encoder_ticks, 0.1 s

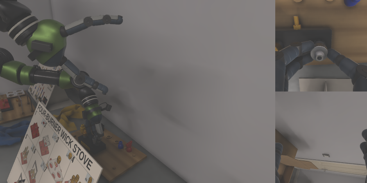R joints 5 13 127 0 -104 0, 651 -272 471, 97 -8 -24, 24 -2 97, 126, tips 0 -75 146, 12 74 147, -12 74 147. L joints -14 19 65 37 -59 118, 599 34 69, 2 -4 -100, 45 -89 4, 19, tips 0 17 145, 12 -20 146, -12 -19 146. Torso joints 826. Base. Camera 632 -699 562, 17 91 -37, 98 -19 0
2106,2200,3498,2047,860,2045,126,0,-75,146,12,74,147,-12,74,147,1894,2264,2784,2467,1379,3387,19,0,17,145,12,-20,146,-12,-19,146,826,0,0,2048

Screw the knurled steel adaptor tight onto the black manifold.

2106,2200,3498,2047,860,2045,126,0,-75,146,12,74,147,-12,74,147,1898,2273,2763,2484,1364,3345,4,0,6,141,12,-10,143,-12,-10,143,826,0,0,2048
